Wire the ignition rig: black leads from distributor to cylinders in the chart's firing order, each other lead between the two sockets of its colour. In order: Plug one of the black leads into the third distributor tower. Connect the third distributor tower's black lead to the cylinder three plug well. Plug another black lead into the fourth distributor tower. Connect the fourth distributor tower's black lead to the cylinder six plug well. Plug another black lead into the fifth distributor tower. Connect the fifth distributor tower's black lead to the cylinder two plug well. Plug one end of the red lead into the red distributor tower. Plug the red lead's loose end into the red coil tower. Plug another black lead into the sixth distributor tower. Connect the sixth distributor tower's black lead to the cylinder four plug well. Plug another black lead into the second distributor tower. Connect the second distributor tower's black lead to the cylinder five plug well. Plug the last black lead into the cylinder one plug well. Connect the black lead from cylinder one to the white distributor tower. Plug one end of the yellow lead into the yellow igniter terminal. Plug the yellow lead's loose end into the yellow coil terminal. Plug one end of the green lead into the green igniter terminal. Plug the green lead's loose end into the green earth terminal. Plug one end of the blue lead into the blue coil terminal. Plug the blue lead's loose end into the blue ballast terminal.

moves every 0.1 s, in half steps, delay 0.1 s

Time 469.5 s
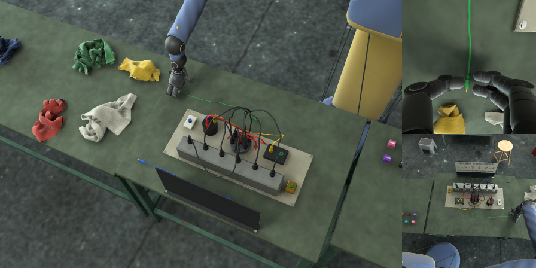C562 R433933545485599502453495412015t500481659i515518660m485518660e497792624

R497504503
R497504503500502500500
R495504504
R495504504
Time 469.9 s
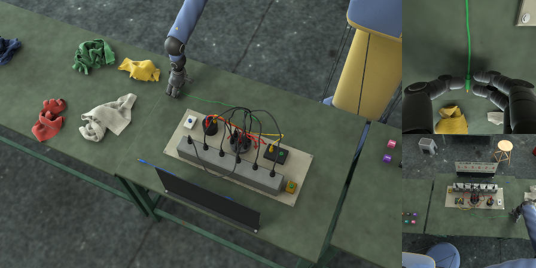C562 R432935546485599503450495413015t500481659i515518660m485518660e497793622

R497504503
R497504503
R495504504
R496504506i500500501
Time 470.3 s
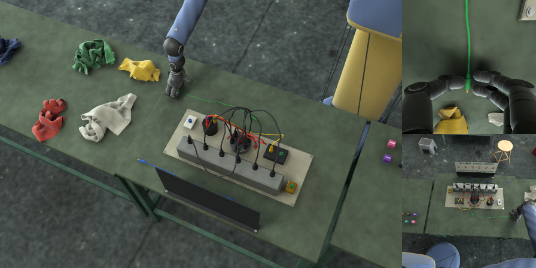C562 R430936547485599503450495413014t500481659i515518659m485518660e497794622

R504494500
R508494499
hold
hold
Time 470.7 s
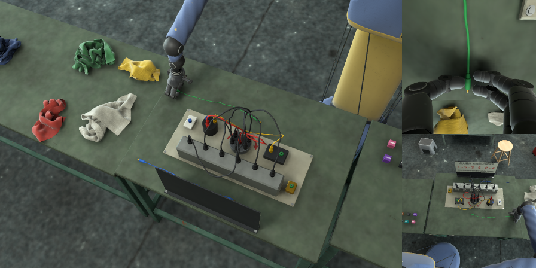C562 R431936546485599503450495413014t500481658i515518660m485518660e497794622

hold
hold
R503498503
R503500501i500500501
R503500501
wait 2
Rt500505500i500496501m500495500
R503498503
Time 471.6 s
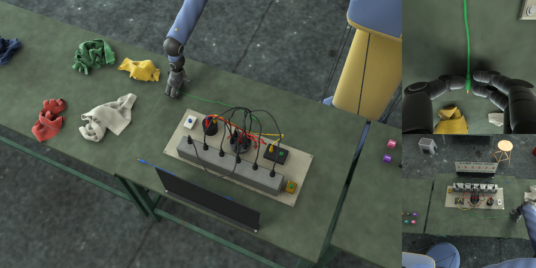C562 R431936546485599502450495413014t500481658i515517659m485518660e497794622

Ri500496501
R503498501t500498500i500496500m500495500
Ri500496501m500501500
Ri500496501m500501500
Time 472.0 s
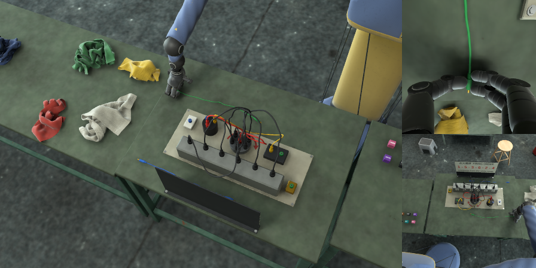C562 R431936547485599502450495413006t500484659i515512659m485513660e497794622

Rt500502499i500501500m500499500
Rt500504498i500500499m500497499
hold
R503496501t500503499m500497499
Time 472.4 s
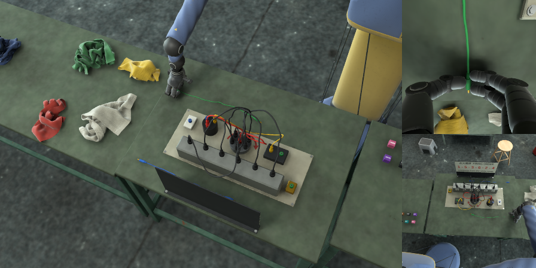C562 R431936547485599503450495413006t500484658i515511659m485513660e497794622

R503494501498500501500i500499500
R503486503493508505500
R506478504486516508500
R509466505477522512500i500498499m500497499
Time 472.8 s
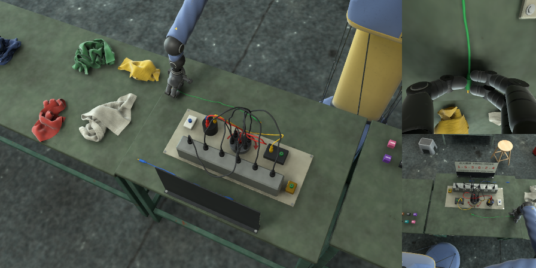C562 R431935547483599500447491416005t500485658i515512659m485513660e497791627

R509458507469530513500
R517450508459536515500
R526446504452540514500
R547442498448540511500
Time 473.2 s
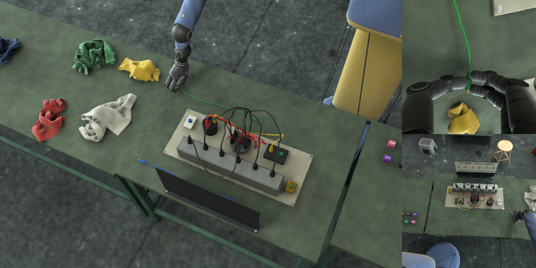C562 R433926548470594481431465436005t500485658i515511659m485512660e503779646

R571444487447538509500
R596448481447534509500
R615452473450528506500
R620460471454524504500
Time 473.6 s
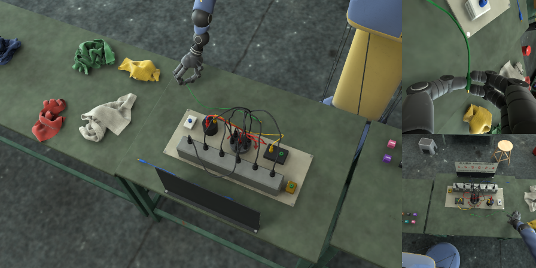C562 R449914544456580459422443475005t500485658i515512659m485512660e508767658

R621466468458520503500
R623468467461516501500
R620470466463514500500
R607474470468512501500
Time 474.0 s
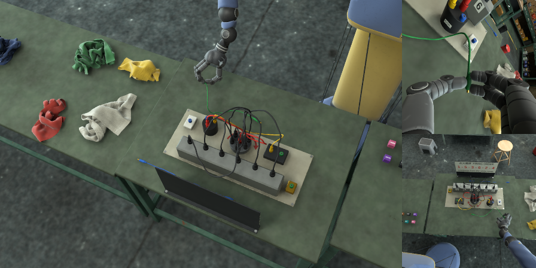C562 R475907537448565445420439504005t500485658i515512659m485512660e509768659

R594476475470510502500
R576482479477508501500
R555488486483504501500
R531492491489502500500
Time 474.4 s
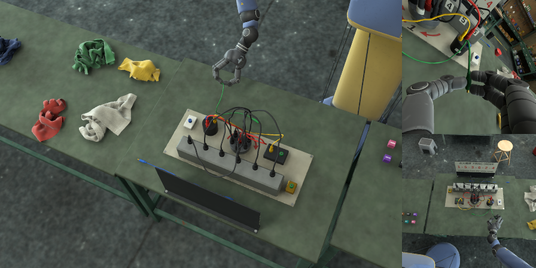C562 R492902531444554438421442521005t500485658i515511659m485512660e507776655

hold
hold
hold
B500502500
